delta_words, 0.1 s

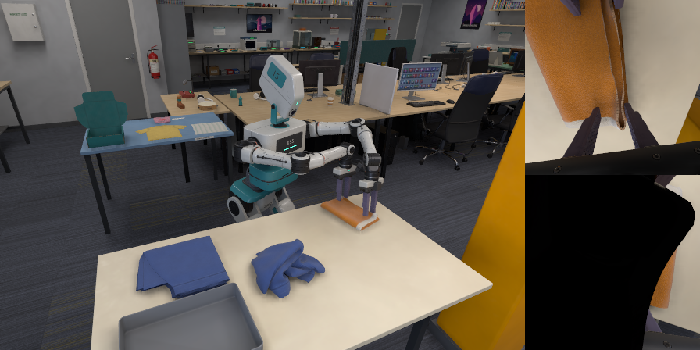R 427 836 1382, 1 99 -14, -81 -7 -58, 45. L 524 836 1241, 3 97 -22, 81 10 58, 46. Base. Camera 1635, 0 46 89, 100 -1 0

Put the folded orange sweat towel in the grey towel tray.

R right 4 up 5 away 2 tipaway 0 open 10 L right 4 up 5 away 2 tipaway 0 open 10 B500500500
